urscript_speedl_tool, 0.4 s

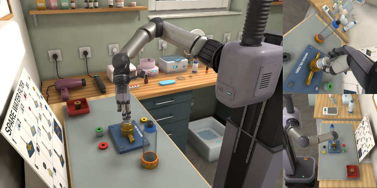R -60 412 651, 0 100 0, 7 0 -100, 24, tips 12 20 104, 21 57 105, 5 56 106, -9 36 47. Base. Camera 533, 0 45 89, 100 1 0

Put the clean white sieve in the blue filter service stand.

speedl(in_tool([0.000, 0.000, 0.000, 0.00, 0.00, 0.00]), a=5)
rq_move(152)
set_thumb([-0.002, -0.037, 0.006])
set_index([0.002, 0.026, 0.004])
set_middle([0.000, 0.023, 0.005])
set_ring([0.000, 0.000, 0.000])
set_base([0.000, 0.000, 0.000])
